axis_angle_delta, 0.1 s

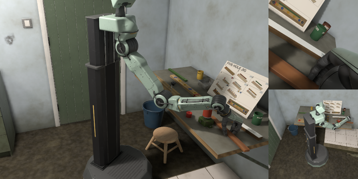R 769 103 23, 1 2 -100, 65 76 2, 28, tips 20 32 149, 30 79 150, 8 79 150, -13 50 70. Base. Camera 936 -1196 854, -50 75 -43, 83 56 2

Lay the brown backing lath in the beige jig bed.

position: -0.2 0.6 2.5; rotation: 0.48 -0.83 -0.28 0.1; gripper: 1.3; thumb: 0.3 3.2 -1.2; index: -0.2 -1.6 -0.5; middle: -0.1 -1.6 -0.6; ring: 0.0 0.1 -0.2
base: 0.0 0.0 0.0
